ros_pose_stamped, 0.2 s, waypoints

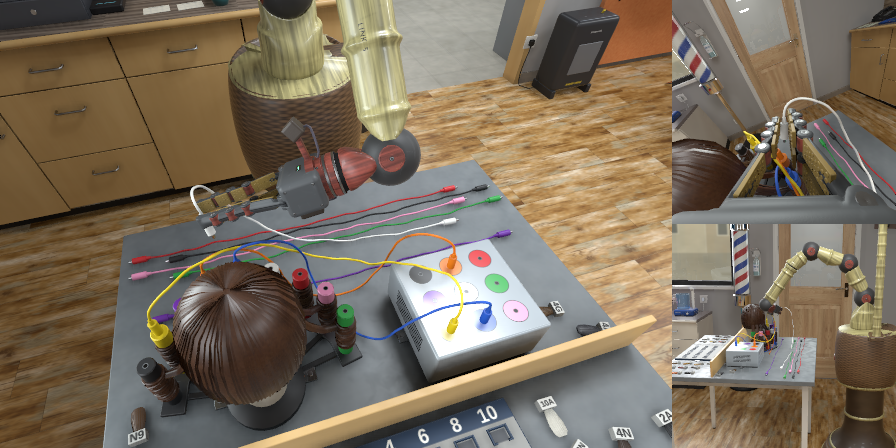R 592 -210 252, -12 -95 -29, -94 20 -26, 12. Base. Camera 1037 -115 674, -66 14 -74, 23 97 -2
pose: {position: {x: 0.5920, y: -0.2098, z: 0.2519}, orientation: {x: 0.443, y: -0.671, z: 0.451, w: 0.387}}
gripper: {position: 0.0120}
base: {forward: 0.0000, left: 0.0000, turn_left: 0.000}

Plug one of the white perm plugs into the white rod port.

pose: {position: {x: 0.6083, y: -0.1575, z: 0.2371}, orientation: {x: 0.529, y: -0.529, z: 0.515, w: 0.419}}
gripper: {position: 0.0000}
